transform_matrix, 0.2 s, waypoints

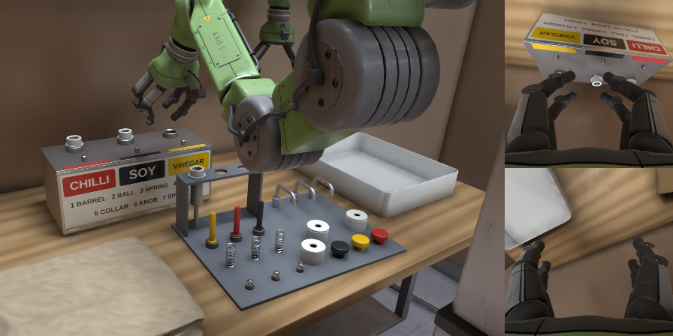R 717 -233 258, 0 0 -100, 39 92 0, 126, tips 18 -74 147, 18 74 147, -18 74 147, -18 -74 147. L 577 169 242, 52 7 -85, -12 99 0, 40, tips 18 28 147, 18 -28 146, -18 -28 147, -18 28 146. Base. Camera -247 537 501, 74 -55 -39, -57 -82 6
right matrix: -0.922 0.386 -0.003 0.717 0.386 0.922 0.004 -0.233 0.004 0.002 -1.000 0.258; gripper: 0.126; thumb: 0.018 -0.074 0.147; index: 0.018 0.074 0.147; middle: -0.018 0.074 0.147; ring: -0.018 -0.074 0.147
left matrix: -0.845 -0.120 0.520 0.577 -0.100 0.993 0.067 0.169 -0.525 0.005 -0.851 0.242; gripper: 0.040; thumb: 0.018 0.028 0.147; index: 0.018 -0.028 0.146; middle: -0.018 -0.028 0.147; ring: -0.018 0.028 0.146
base: 0.000 0.000 0.000

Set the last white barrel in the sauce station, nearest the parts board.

right matrix: -0.923 0.385 0.002 0.718 0.385 0.923 0.000 -0.233 -0.001 0.001 -1.000 0.257
left matrix: -0.852 -0.024 0.524 0.496 -0.018 1.000 0.017 0.141 -0.524 0.005 -0.852 0.202; gripper: 0.041; thumb: 0.018 0.029 0.146; ring: -0.018 0.027 0.146
base: 0.001 0.000 0.000
